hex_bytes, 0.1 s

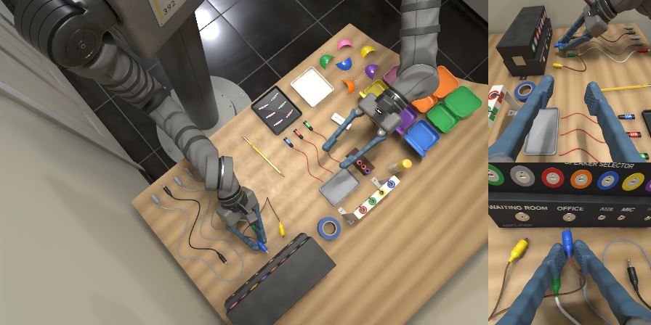R 30 928 -33, 38 66 -64, -71 -24 -66, 12. L 227 812 184, -66 42 -63, -59 24 77, 45. Camera 1747, -1 98 20, 100 1 0

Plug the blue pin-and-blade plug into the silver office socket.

800800800800800800FFA800800800800800800A28
